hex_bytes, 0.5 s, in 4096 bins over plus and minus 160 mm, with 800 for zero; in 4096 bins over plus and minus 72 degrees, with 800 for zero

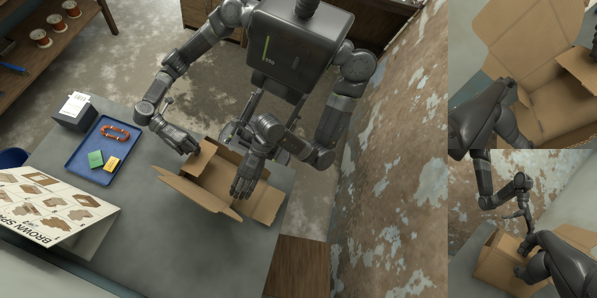R -84 809 356, 50 79 -34, 65 -61 -45, 26, tips 15 26 124, 24 67 125, 6 67 125, -10 40 66, -21 39 60. L 99 795 256, 0 100 0, 46 0 89, 96, tips 15 36 107, 21 -129 108, 4 -130 109, -13 -127 107, -31 -124 84. Base. Camera 900, 4 91 41, 100 -4 0

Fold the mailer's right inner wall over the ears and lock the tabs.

7F77FB803800800800BC98008008008008008008017FF80D8008008008008008007F076D94B79780280100080675F8747FE85E83880083B81880280E81180E811819800800800
